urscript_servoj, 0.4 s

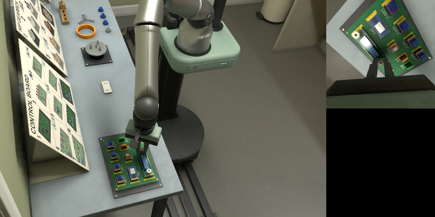R joints 63 50 36 91 -35 50 -161, 485 -359 50, 0 1 -100, -55 -84 -1, 16. Torso joints 530. Base. Camera 1128 -618 1087, -59 29 -76, 31 94 11
servoj([1.1004, 0.8781, 0.6235, 1.5894, -0.6134, 0.8800, -2.8066])
rq_move(218)
set_torso([0.530])
set_base([0.000, 0.000, 0.0000])

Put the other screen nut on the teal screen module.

servoj([0.9678, 0.8231, 0.4169, 1.5912, -0.4165, 0.8204, -2.0581])
rq_move(255)
set_base([0.000, 0.000, -0.0001])
